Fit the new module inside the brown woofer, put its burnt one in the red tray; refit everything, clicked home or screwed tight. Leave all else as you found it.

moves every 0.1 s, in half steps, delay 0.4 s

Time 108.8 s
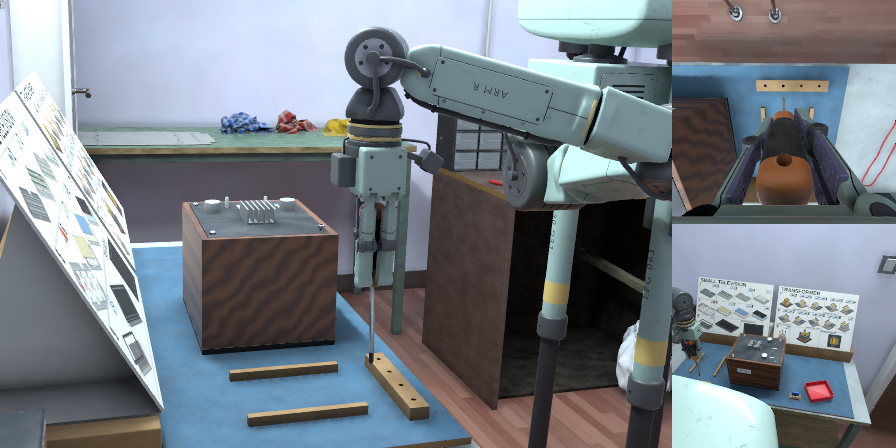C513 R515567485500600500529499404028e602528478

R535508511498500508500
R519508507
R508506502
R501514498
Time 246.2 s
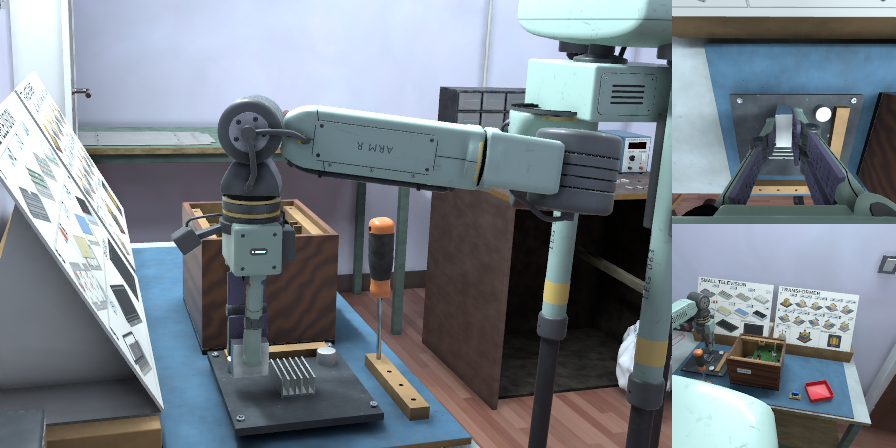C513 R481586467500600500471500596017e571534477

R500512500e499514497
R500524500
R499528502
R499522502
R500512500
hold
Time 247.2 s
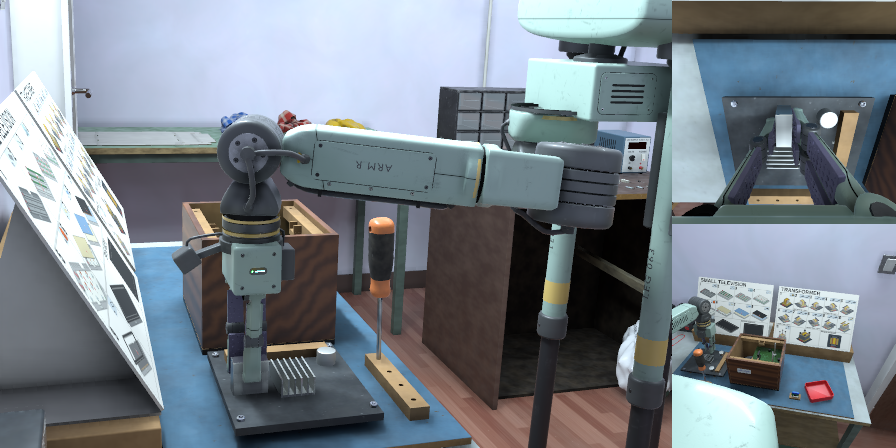C513 R481591467500600500471500596017e571538476

hold
hold
hold
hold
hold
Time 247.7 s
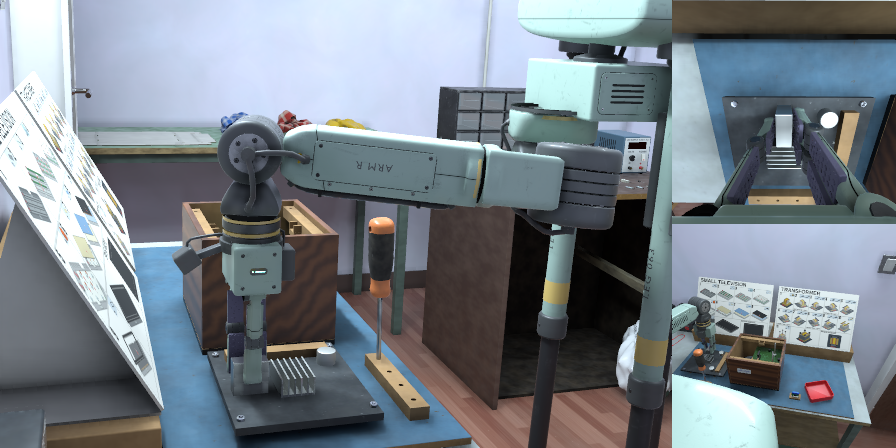C513 R481591467500600500471500596029e571538476

hold
R500480500500500500493
R499456502
R498428508
R500412518
R497410537
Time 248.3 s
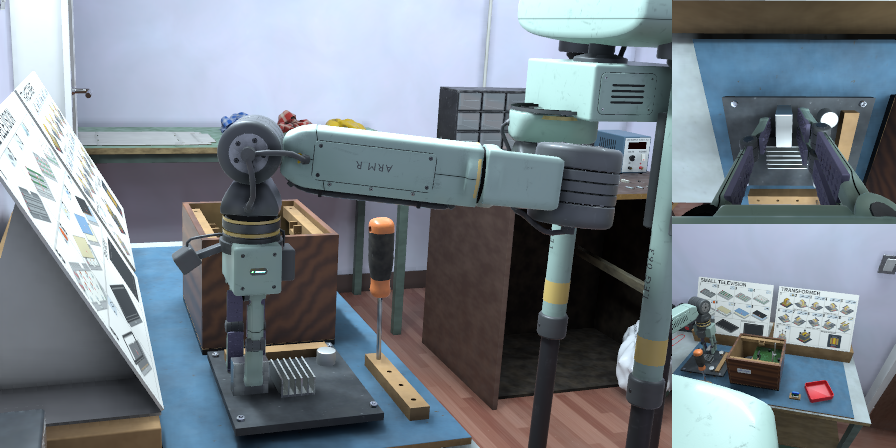C513 R481591467500600500471500596034e571538476

R495416558
R491432579
R490446589
R490460598
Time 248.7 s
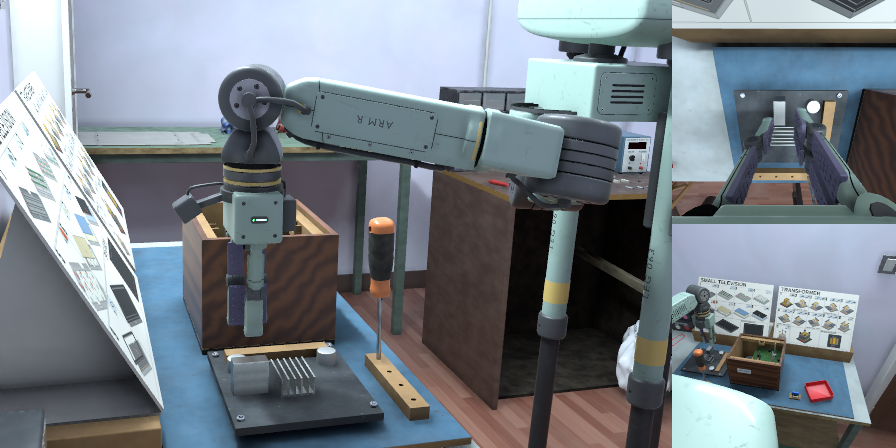C513 R481575470500600500471500596027e570531477

R490468603
R490478603
R489484605
R488490606
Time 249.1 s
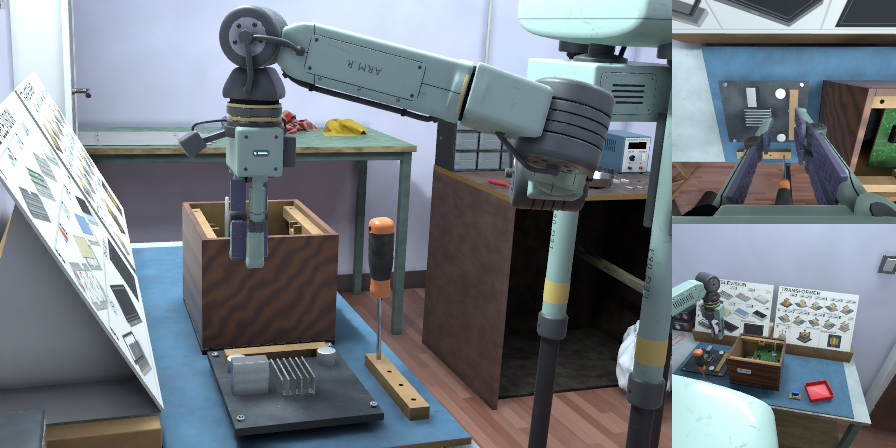C513 R479561487500600499471500596027e568522480

R488492606
R489494609
R490500603
R493510584
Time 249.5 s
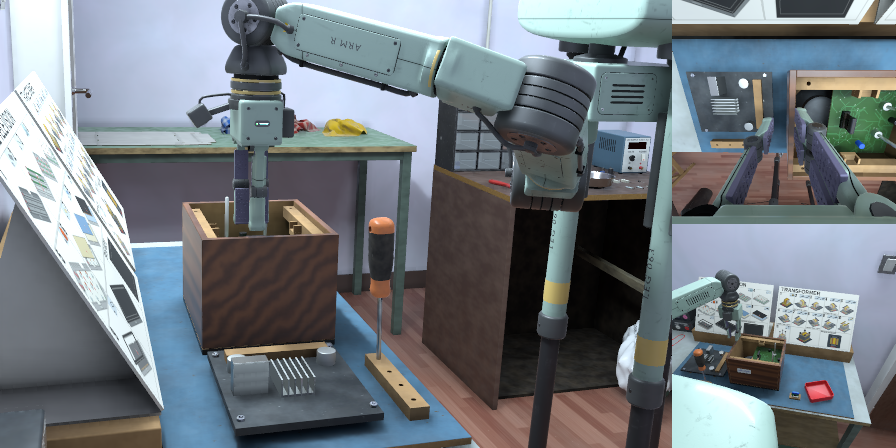C513 R478557510500600499471501596027e562517484

R494520560
R497526532
R497528510
R499520502
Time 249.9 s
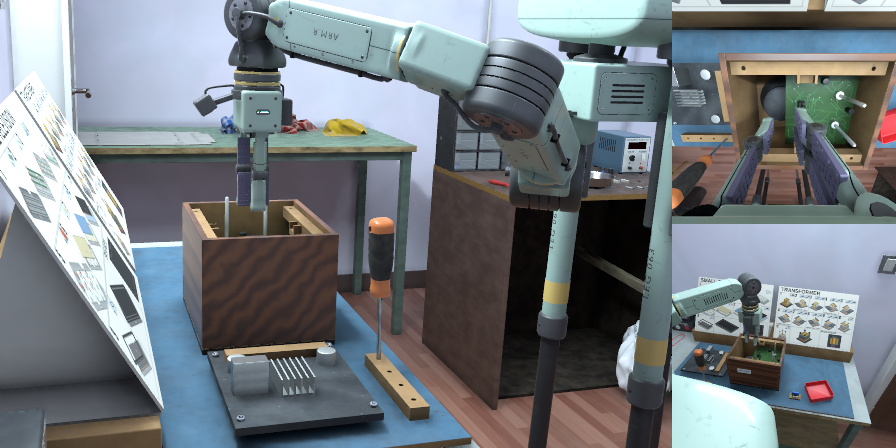C513 R476556534500600499471501596027e552513490

hold
hold
hold
R499522497500500500497
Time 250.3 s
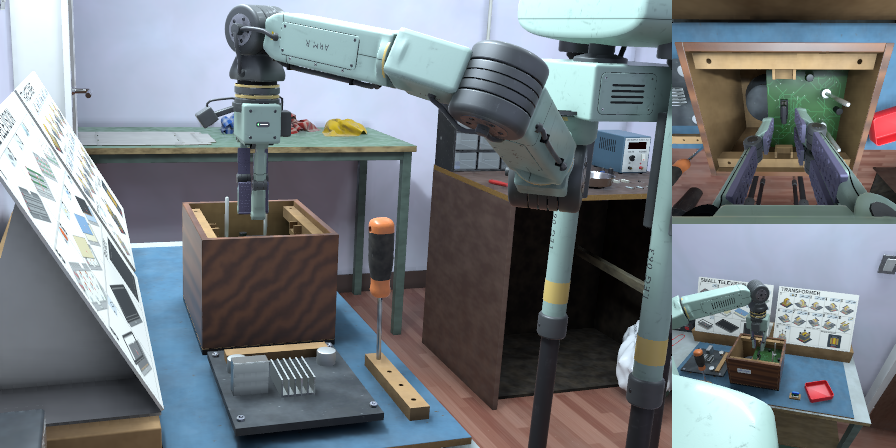C513 R475561538500600500471500596027e550514490

R499544497e499528488
R500552500
R500542500
R500524500
hold
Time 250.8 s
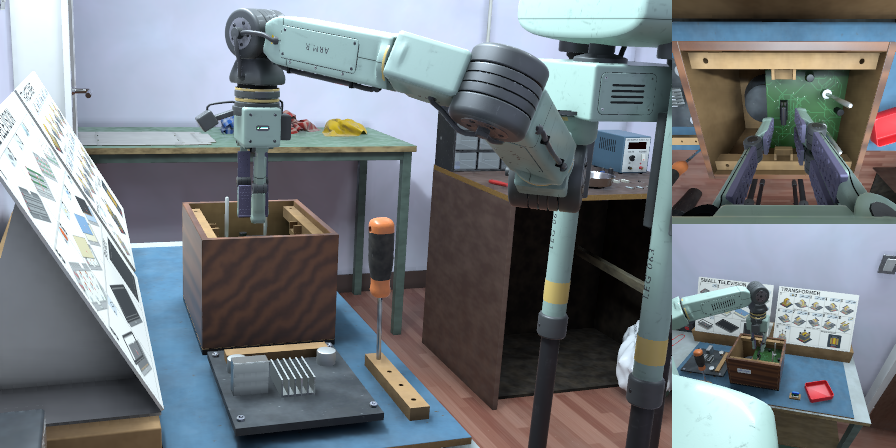C513 R475563538500600500471500596026e550515489

hold
hold
R500500500500500500477
hold
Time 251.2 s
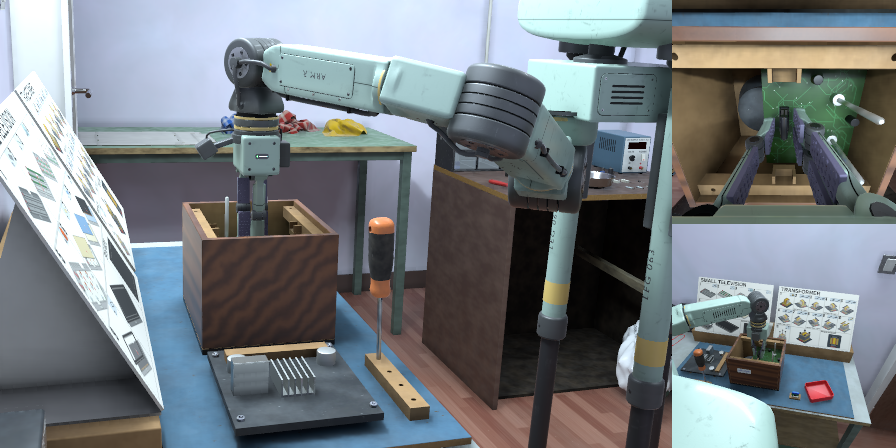C513 R475572538500600500471500596023e549520488

hold
hold
hold
hold
hold
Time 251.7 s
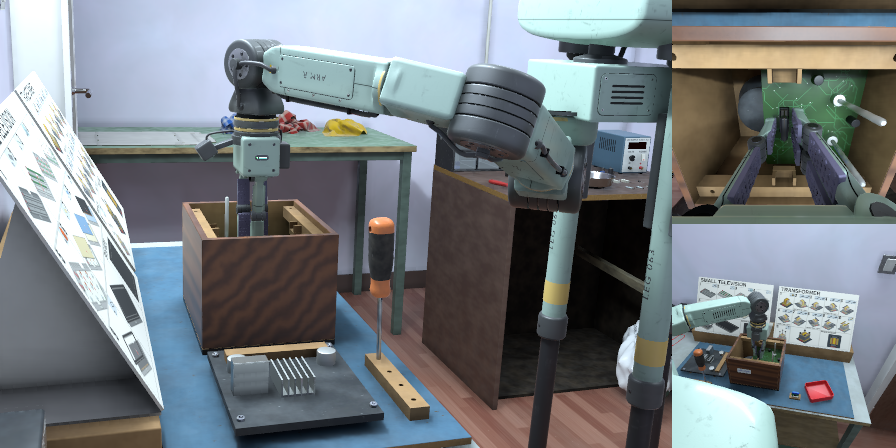C513 R475572538500600500471500596013e549520488

hold
hold
hold
R500488500
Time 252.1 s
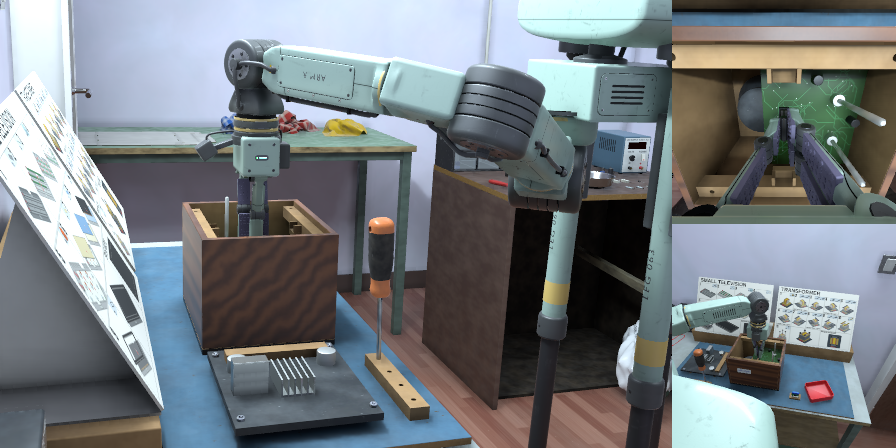C513 R475572538500600500471500596008e549520488

R500472500
R501452503500504500500
R501442507500510500500
R498426521500516500500
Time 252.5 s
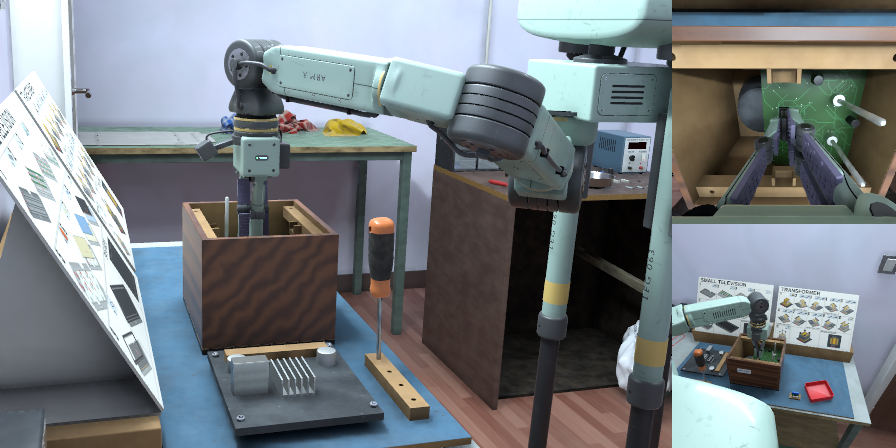C513 R475572538500600500471500596008e549520488

R496416538500520500500
R494428564500522500500
R491450588500522500500
R489474600500522500500
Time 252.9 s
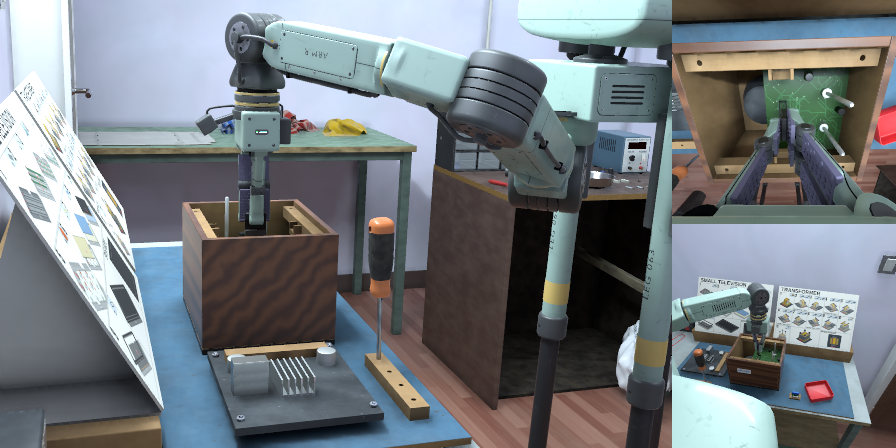C513 R475561539500600500475500597008e550516489

R489492605500522500500
R490504607502522501500
R489510609502522501500e438506551
R489516605502520501500e427530550
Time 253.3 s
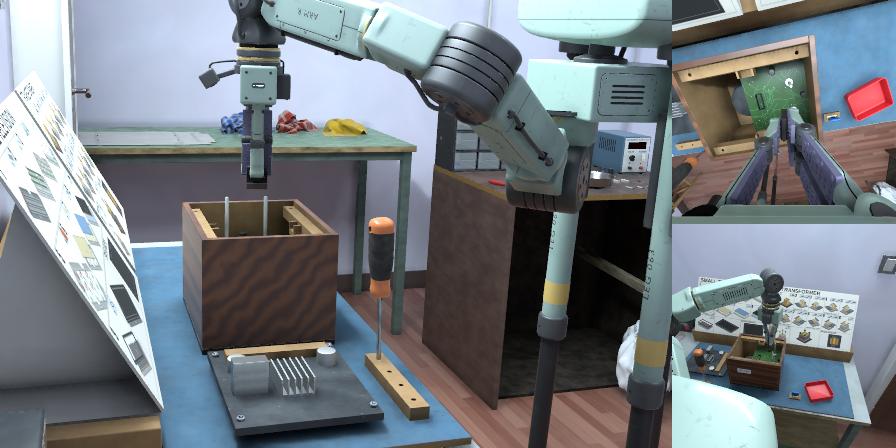C513 R474547557500600500493500600008e540508499

R489522605501522498500e426534556
R489532600500522500500e438524558
R491538596502522501500
R491550592502522501500
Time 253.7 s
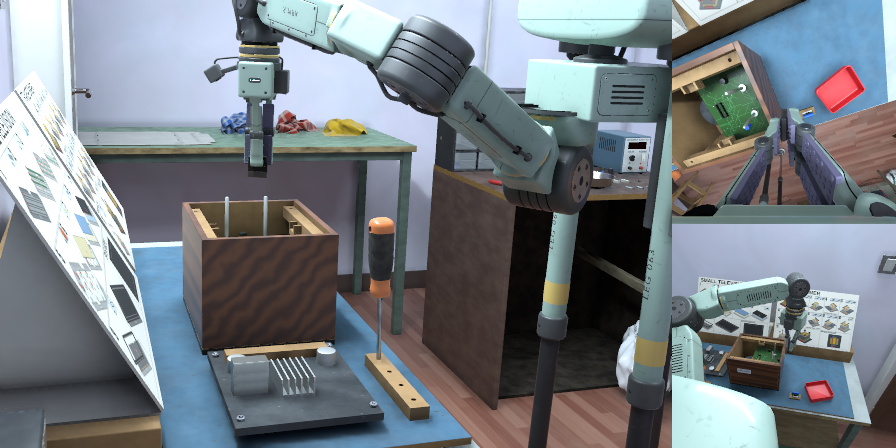C513 R472549577500600500507500600008e530508508

R491564583502522501500
R494578569502520501500
R495586554502520501500
R496590534502520501500
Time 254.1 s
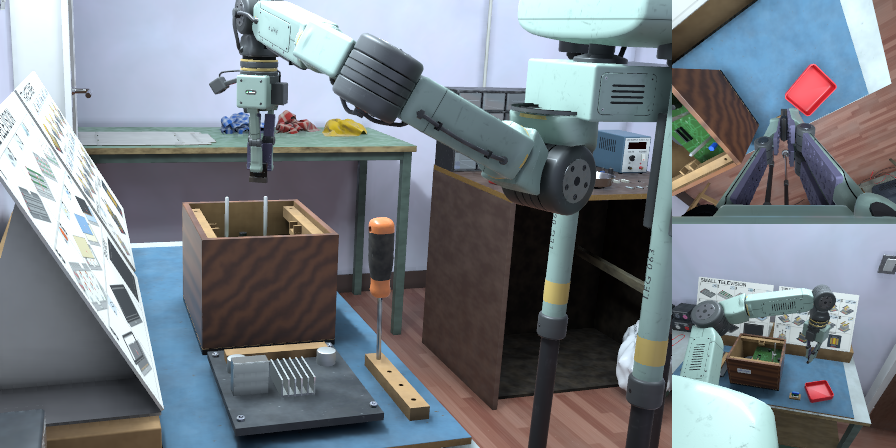C513 R470558601501600500526500597008e514515524

R497584519502518501500
R499564506502512501500
R501540503500506500500
R500518500
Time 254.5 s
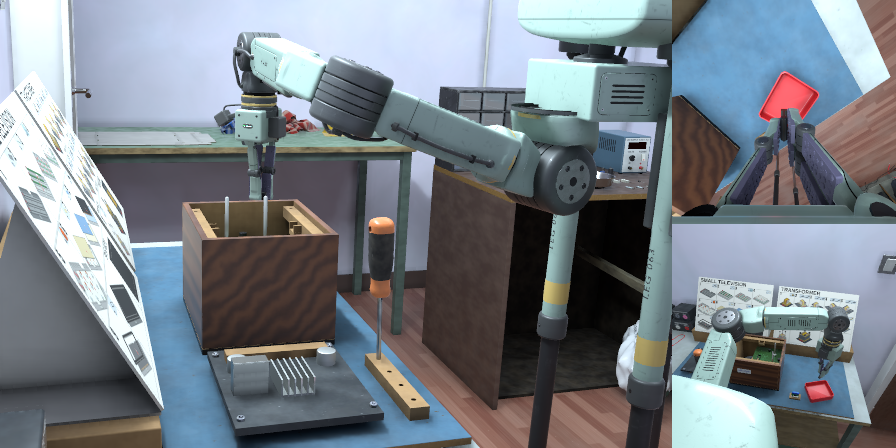C513 R469575613500600500540500592008e507523532

R500506500
hold
hold
R505520498
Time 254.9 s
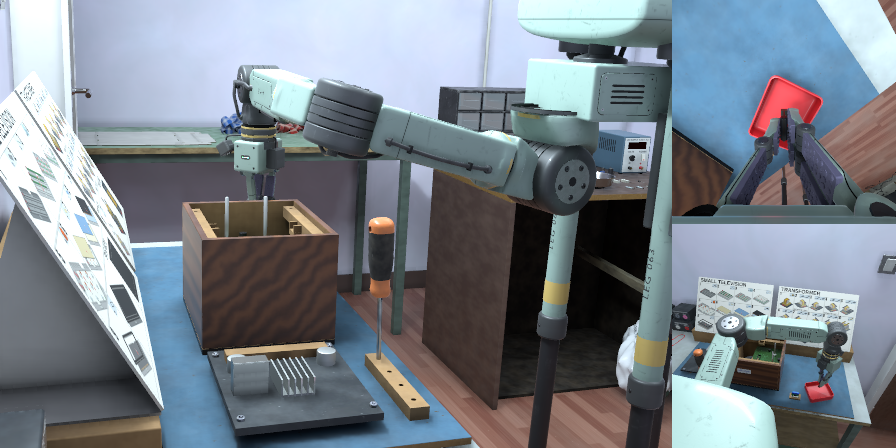C513 R469585614500600500545499589008e505528532

R511542497
R508550497
R503542499
R502524501
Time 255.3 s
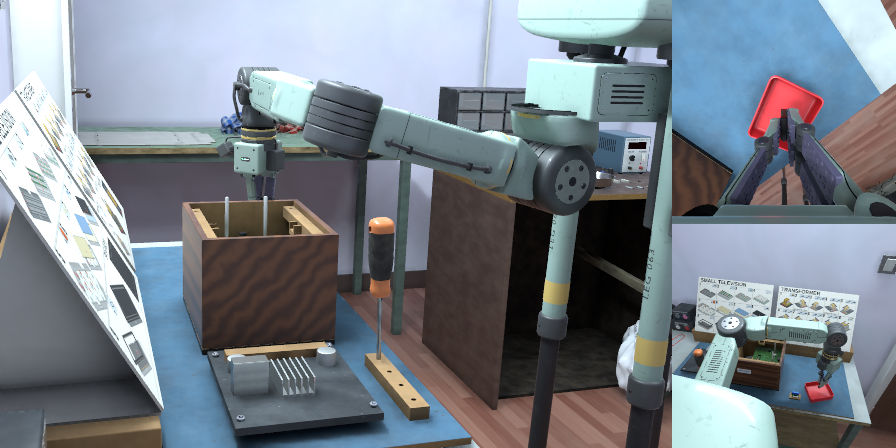C513 R469586614500600501545499589008e505528531

R502508501
hold
hold
R500500500500500500518
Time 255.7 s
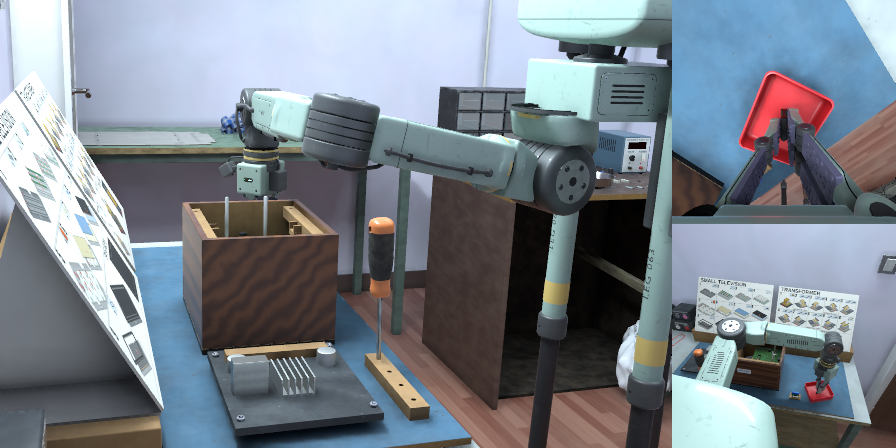C513 R470595614501600500545499589008e505532530

hold
hold
hold
hold
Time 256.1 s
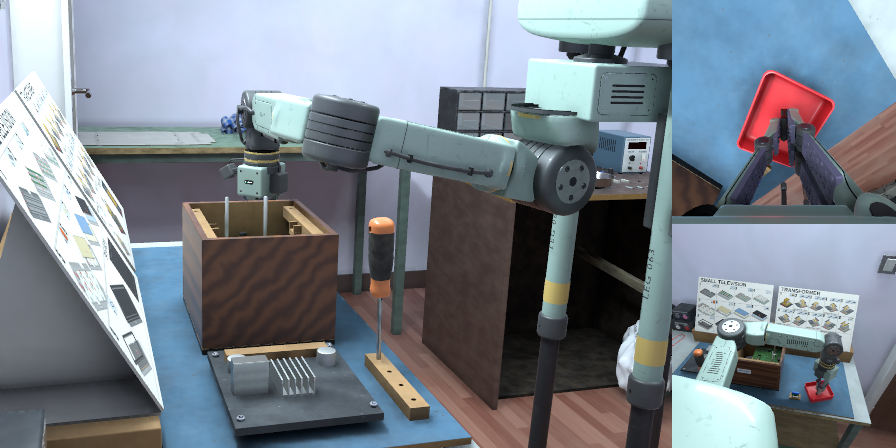C513 R470595614500600501545499589008e505532530

hold
hold
hold
R500482500
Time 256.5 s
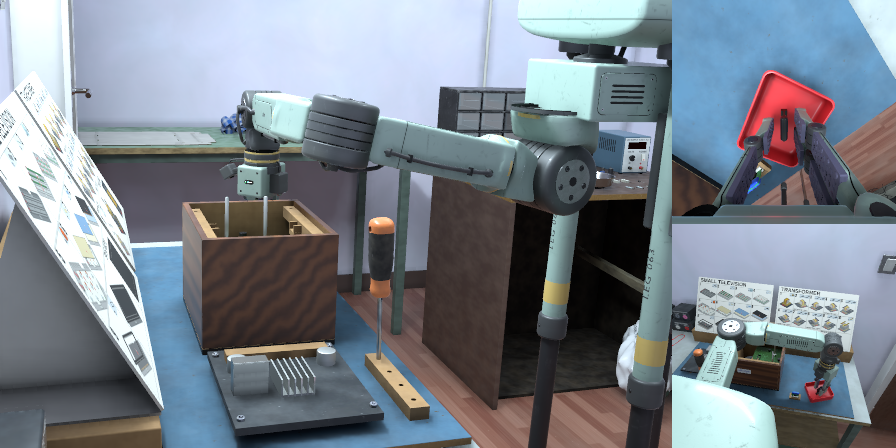C513 R470595614500600501545499589026e505532530

R501464498500502500500
R507456490500516500500
R518462478500532500500
R534474457500548500500
R547488439500560500500
R556498430500568500500
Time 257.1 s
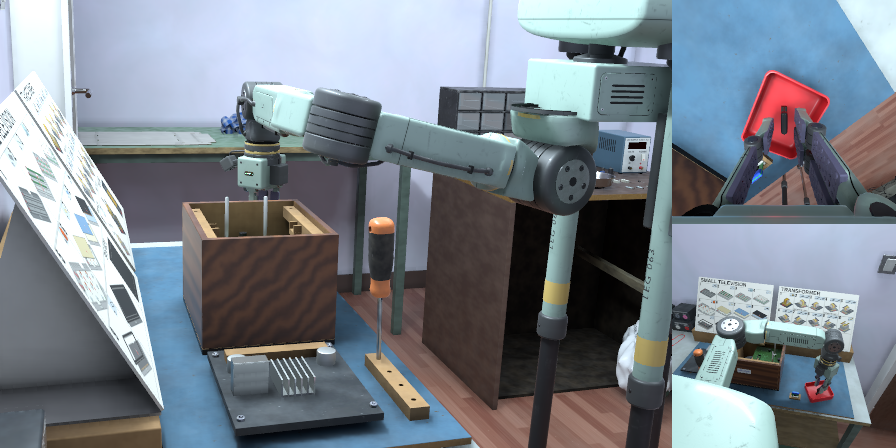C513 R471590613500600501547499588026e505530530

R558502431500566500500e542526427
R548506442500556500500e537524441
R533508458498540499500e527516460
R517506480498522499500
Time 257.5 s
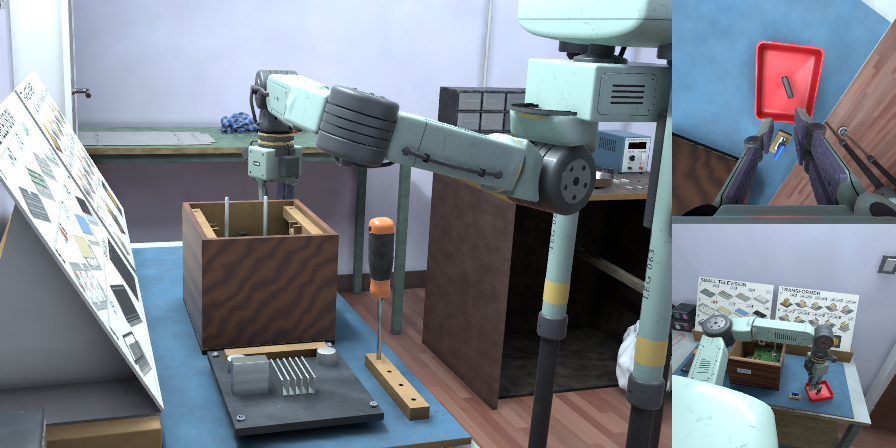C513 R478586603500600501576500565026e510529521

hold
R501500498
hold
hold
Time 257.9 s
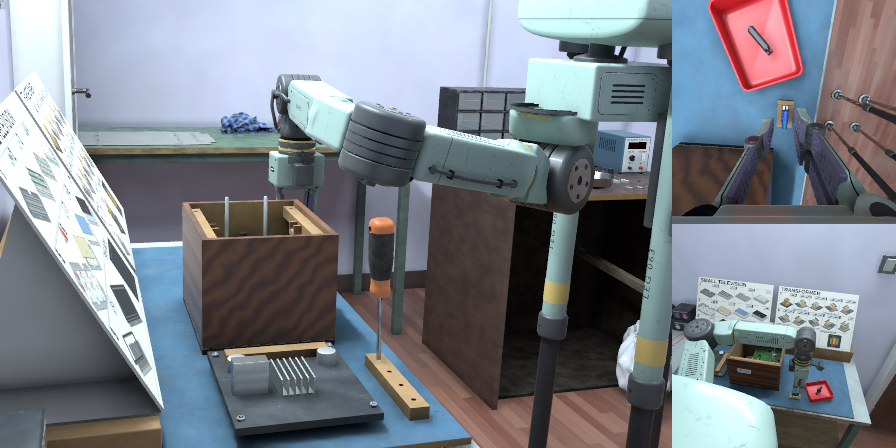C513 R487587592499600501594501533026e518533508

Re504482502
Re508468502
hold
hold
hold
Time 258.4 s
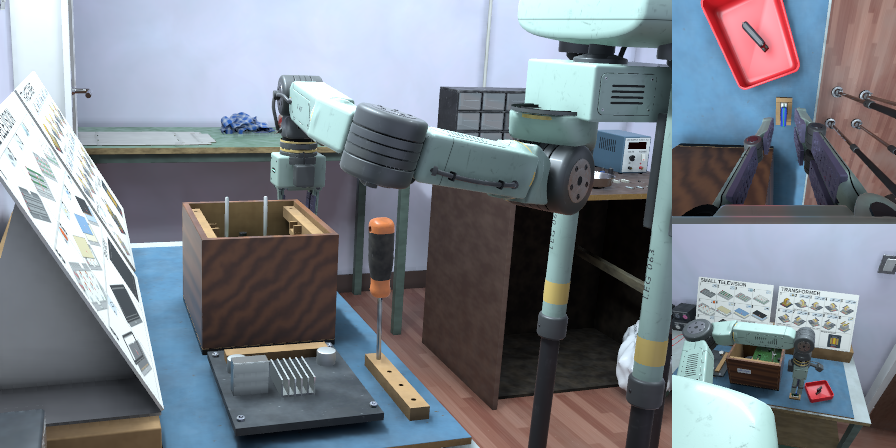C513 R488587592500600500595500532026e519533507

R500518500501504498497
R501532498499506497500
R501528498
R500516500500502500500
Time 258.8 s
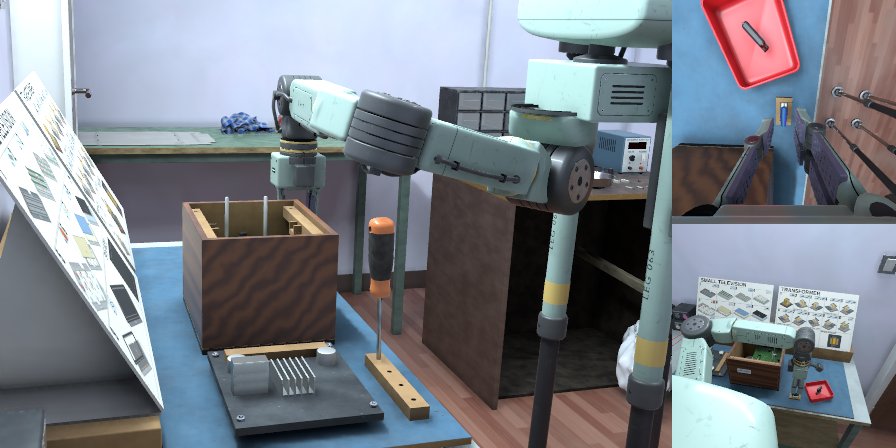C513 R488587592500600500595500532026e520529507

R500520500
R498530499
R500522500
hold
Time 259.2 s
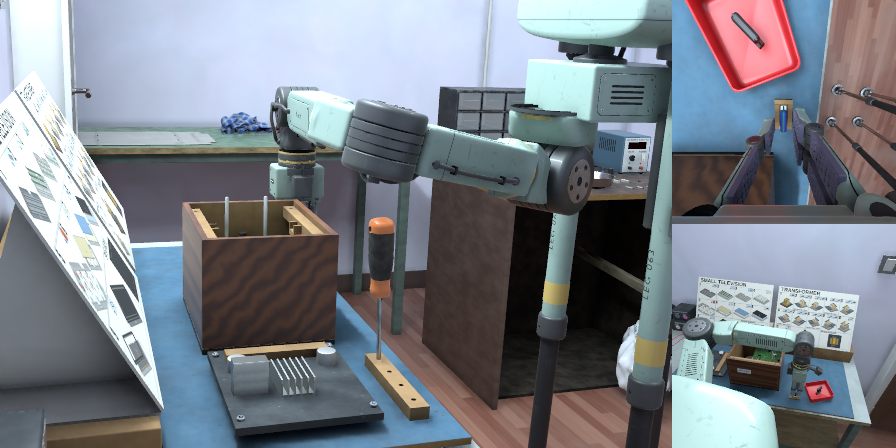C513 R488592592501600500595499530023e519532507

R500500500
hold
hold
hold
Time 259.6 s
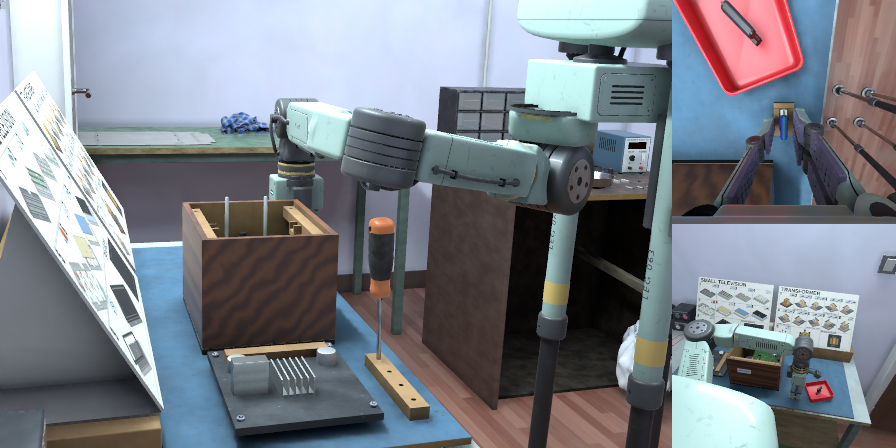C513 R488596592501600500596499529023e519534507

R500500500500500500477
hold
hold
hold
hold
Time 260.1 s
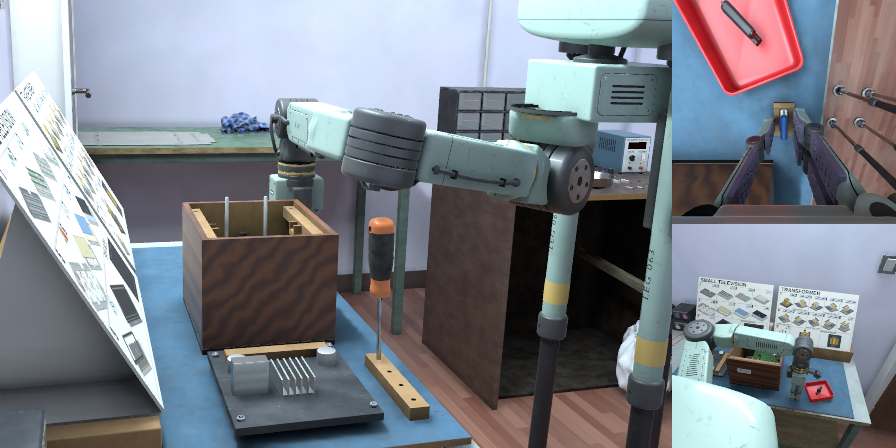C513 R487596592501600500596499529023e519534507

hold
hold
hold
hold
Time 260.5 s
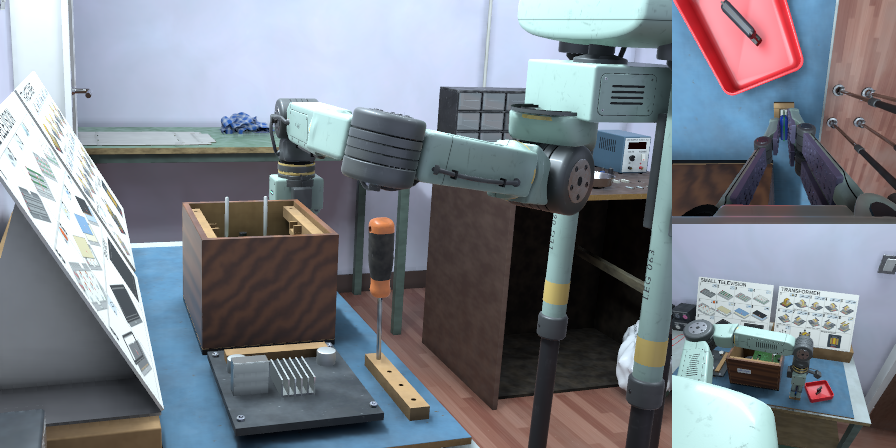C513 R487596592501600500596499529009e519534507

hold
R500484500
R500466500500496500500
R501442498500482500500
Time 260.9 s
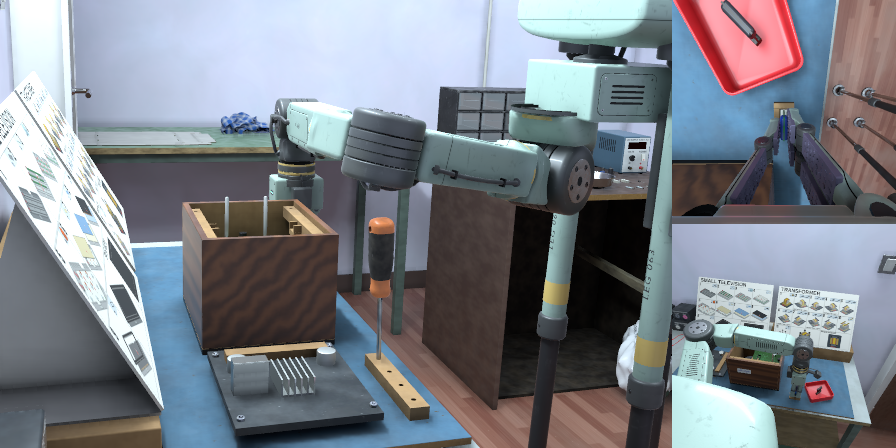C513 R487596592501600500596499529008e519534507

R500422496500466500500
R497404487500454500500
R494392481500448500500
R492390467498444499500
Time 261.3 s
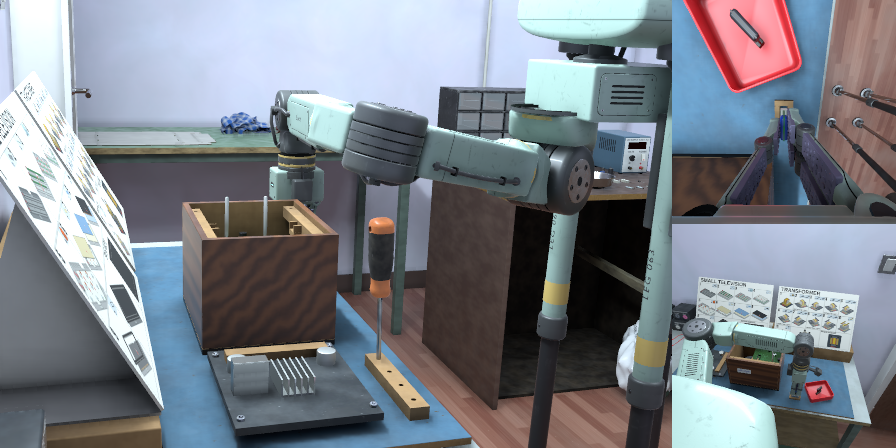C513 R488592592501600500595499532008e519532507

R492394455498444499500
R487408439500444500500
R482420421500444500500
R480440404500444500500
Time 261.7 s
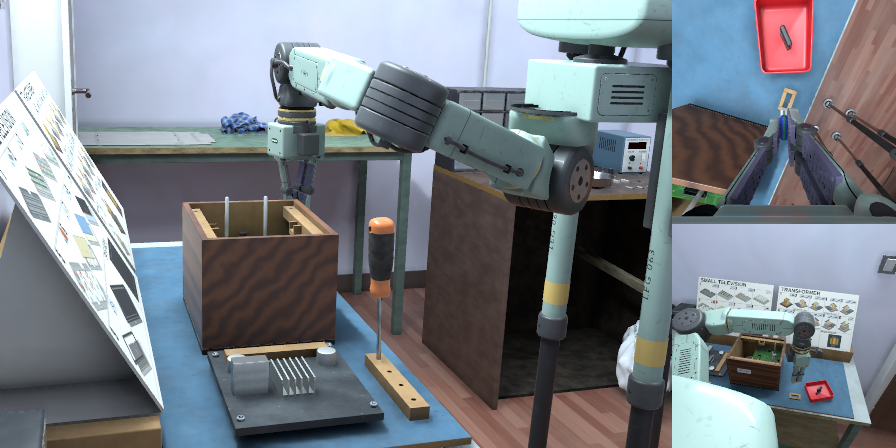C513 R486568587500600500575500566008e526517506

R479462397498444499500
R476482391498444499500
R475500388497444501500
R478522394497446501500e534524464
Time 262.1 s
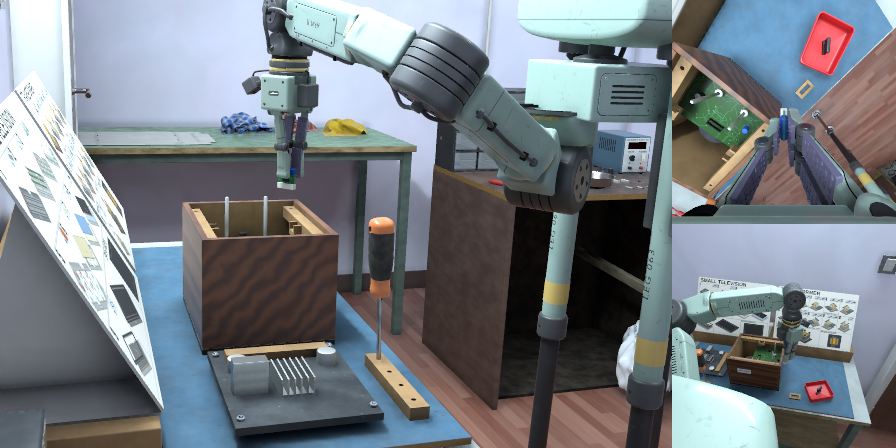C513 R483552574500600501547499588008e534510503

R481542407497448501500e520546461
R485566434500450500500
R492578460500456500500
R498564483497474501500
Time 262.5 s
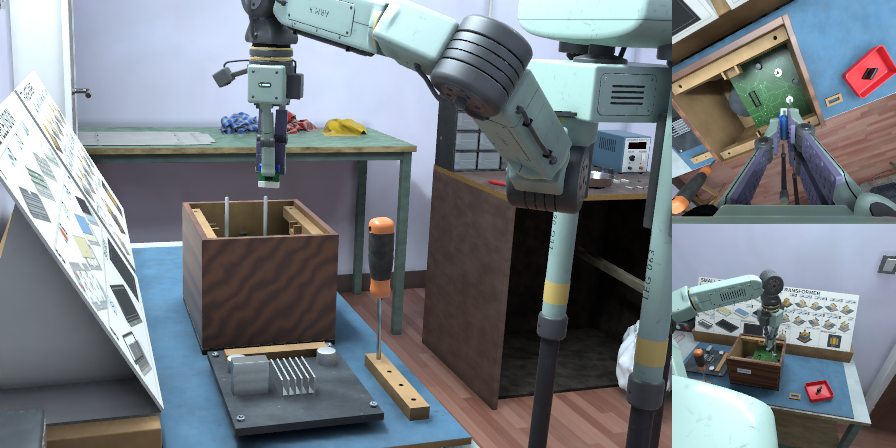C513 R478549551500600500506500600008e546507496

R500546496
R499522502500498500500
hold
hold
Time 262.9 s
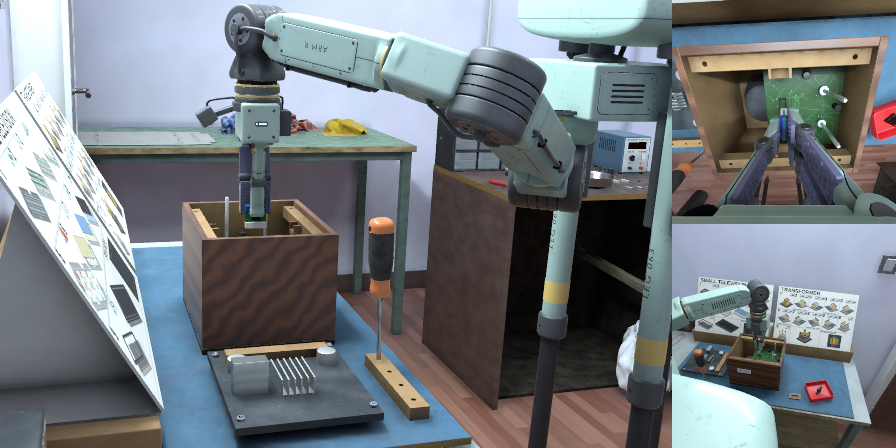C513 R475563538500600500473500596008e549515489

hold
R500512500
R500526500
R502530501
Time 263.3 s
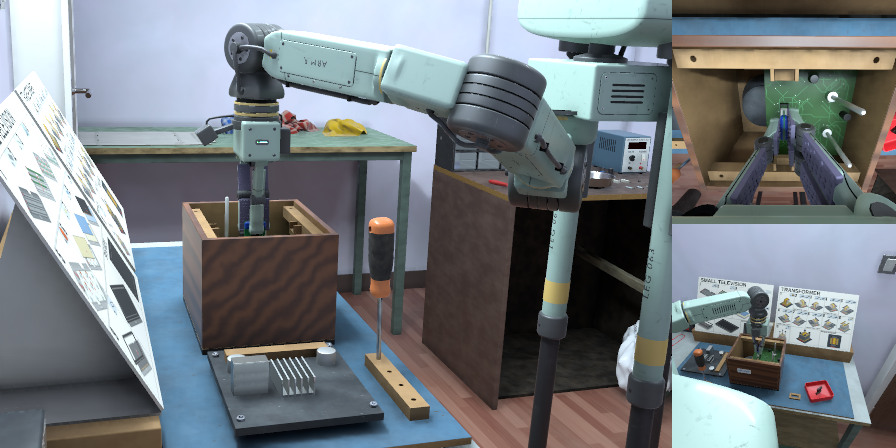C513 R475567538500600500471500596008e550517489

R502524501
R500516500
hold
hold
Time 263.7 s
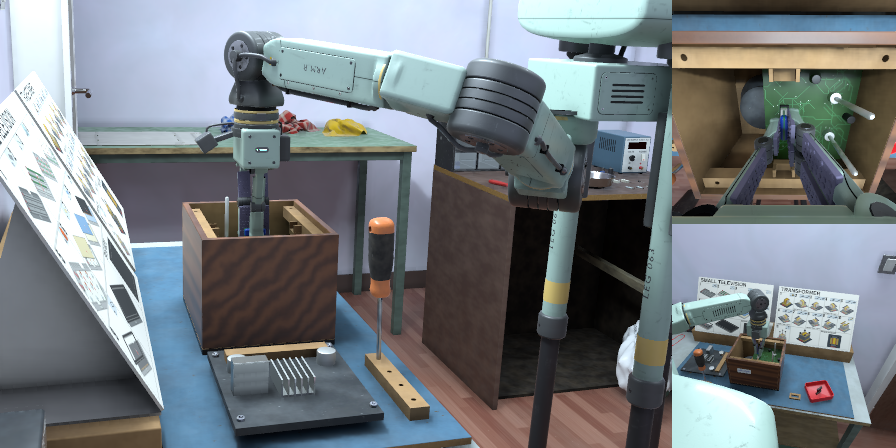C513 R475570538500600500471500596008e549518488

hold
R500512500
R500520500
R500524500
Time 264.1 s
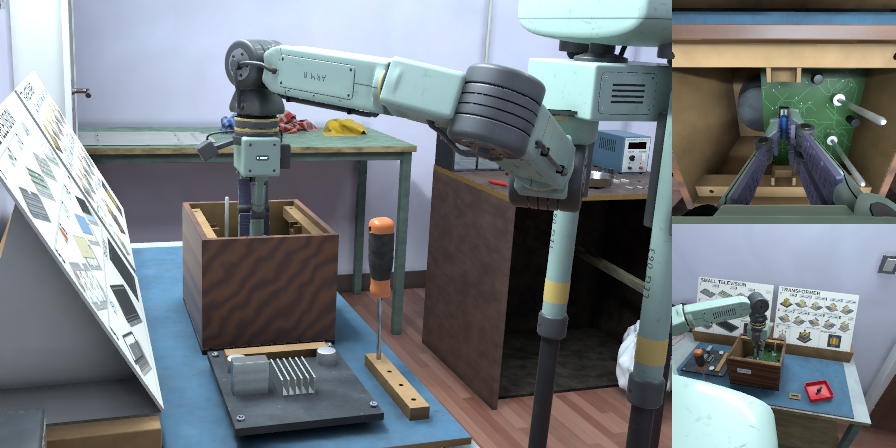C513 R475572538500600500471500596008e549520488

R500528500
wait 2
R500518500
R500506500
R500502500
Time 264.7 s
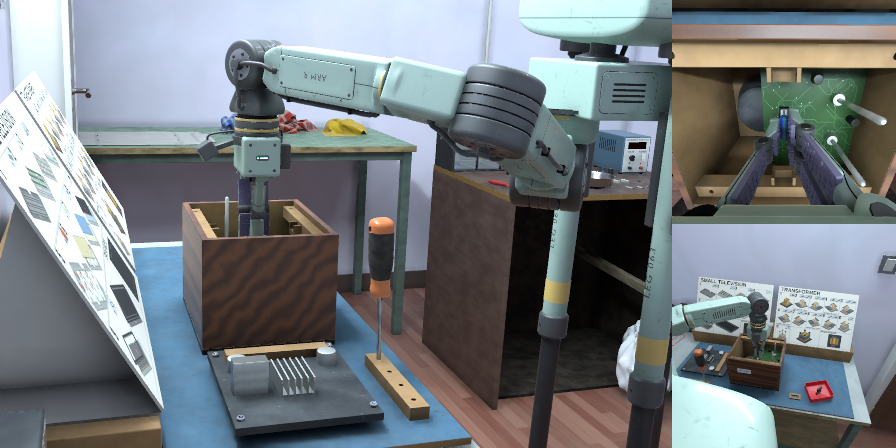C513 R475572538500600500471500596008e549520488

R500498500
hold
hold
R500496500500500500518
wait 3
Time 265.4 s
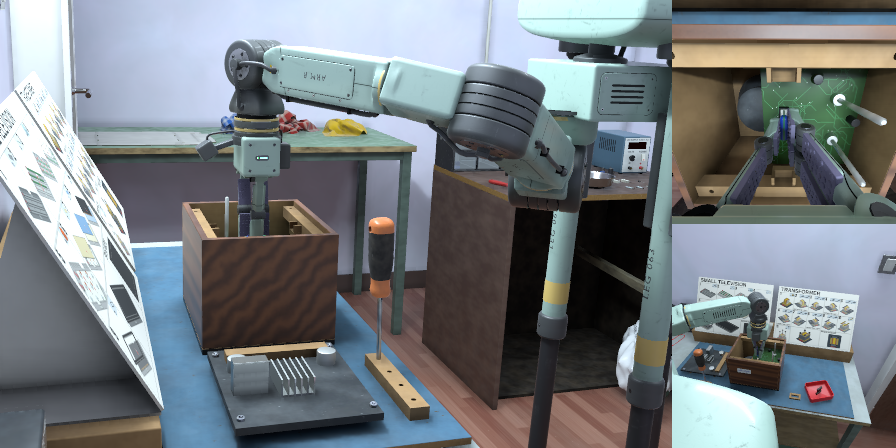C513 R475572538500600500471500596008e549520488

hold
hold
R500502500
hold
hold
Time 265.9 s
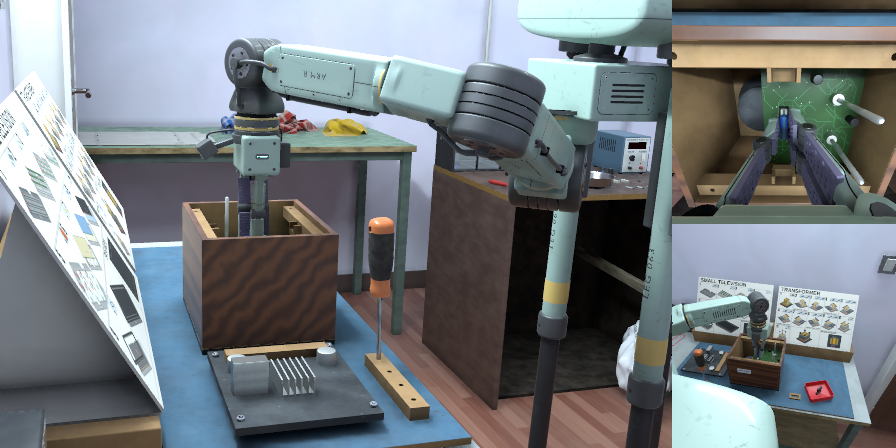C513 R475572538500600500471500596018e549519488

hold
R500480500500500500508
R501458498
R502446488
R504444471
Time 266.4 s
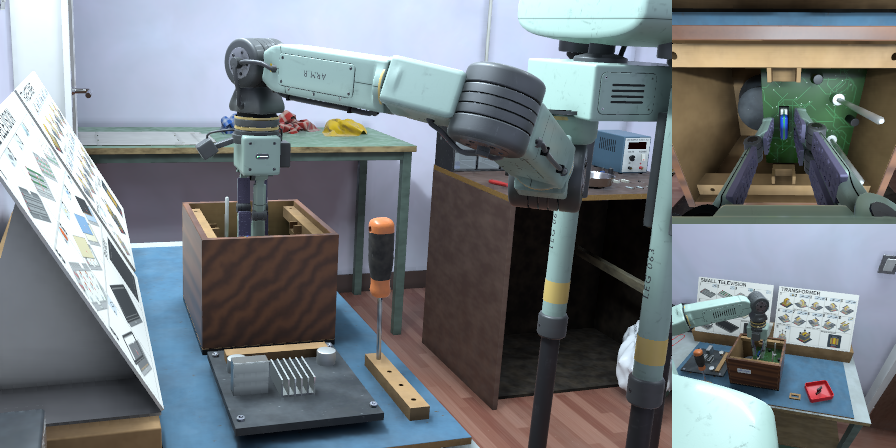C513 R475572538500600500471500596026e549519488

R505454437
R509470412
R510488397
R510496393
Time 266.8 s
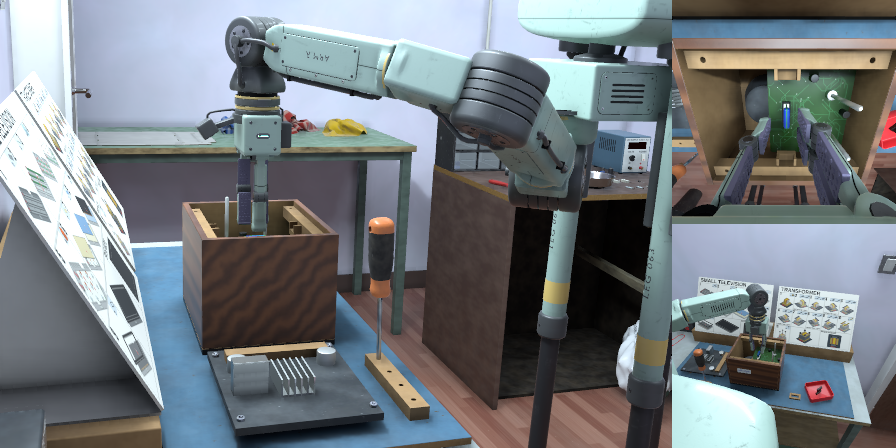C513 R475561535500600500471500596034e551515489

R510500393
R511502391
R510504393e528522485
R512510394
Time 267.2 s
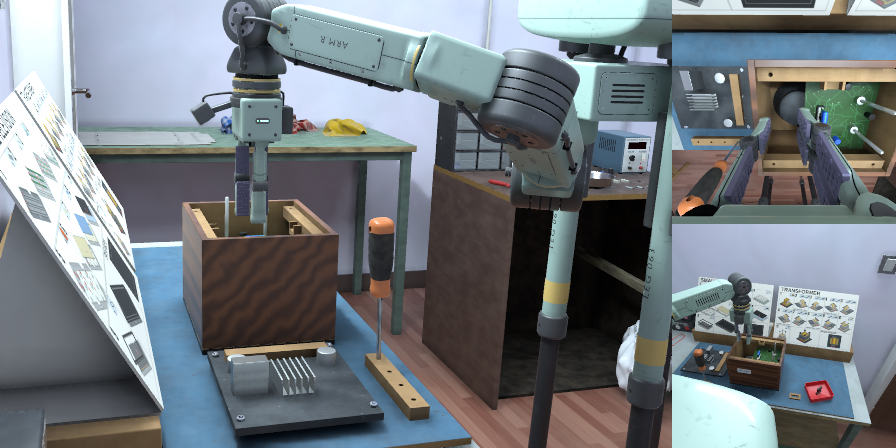C513 R477557518500600500471500596034e558516486

R511520395
R511530400
R508550410
R507566420
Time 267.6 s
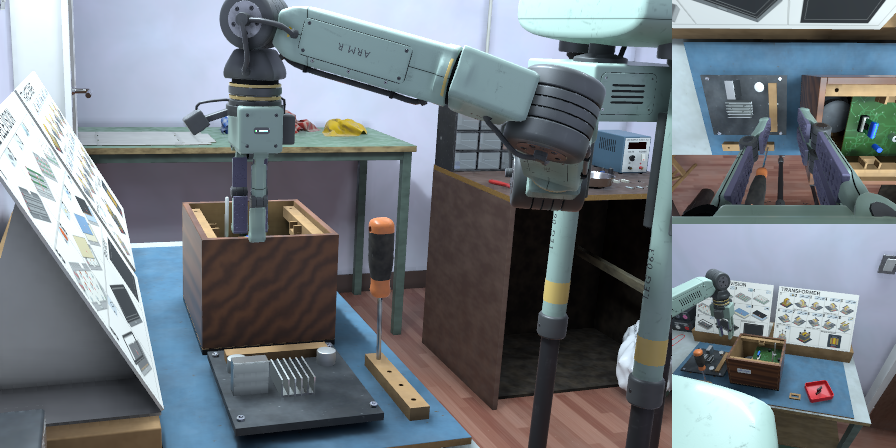C513 R479558494500600500471500596034e565519482

R505578442
R503578468
R501562489
R499544497
